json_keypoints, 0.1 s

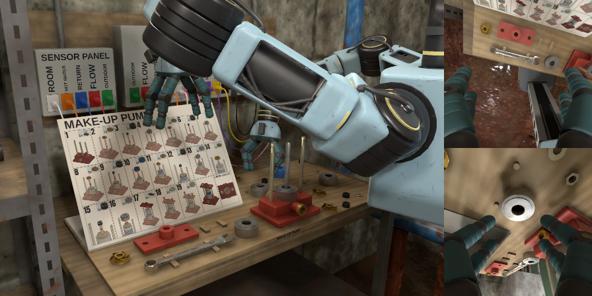R 503 -123 93, -10 33 -94, -96 -29 0, 55, tips 18 -36 131, 19 36 131, -19 37 131, -19 -38 132. L 454 233 307, 0 0 -100, 0 -100 0, 112, tips 19 66 131, 19 -66 131, -19 -66 131, -19 66 131. Base. Camera -110 757 464, 63 -73 -28, -76 -65 0
{"right": {"points": [515.5, -163.3, 205.6, 538.9, -112.1, 93.1, 466.8, -134.0, 93.4], "thumb": [18.5, -35.7, 131.1], "index": [18.6, 35.8, 131.2], "middle": [-18.6, 36.8, 131.3], "ring": [-18.6, -37.8, 131.6]}, "left": {"points": [454.2, 232.8, 427.5, 454.0, 166.8, 307.6, 453.9, 298.5, 307.4], "thumb": [18.6, 66.1, 131.0], "index": [18.6, -66.1, 131.0], "middle": [-18.6, -66.1, 131.0], "ring": [-18.6, 66.1, 131.0]}, "base": [0.0, 0.0, 0.000]}

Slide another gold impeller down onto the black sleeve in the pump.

{"right": {"points": [533.8, -170.9, 204.9, 573.2, -149.2, 88.3, 504.8, -135.8, 88.5], "thumb": [18.5, -33.0, 131.1], "index": [18.6, 33.8, 131.2], "middle": [-18.6, 34.9, 131.3], "ring": [-18.6, -35.3, 131.6]}, "left": {"points": [454.4, 232.4, 427.5, 454.2, 166.6, 307.5, 454.2, 298.3, 307.5]}, "base": [-0.1, 0.0, 0.000]}
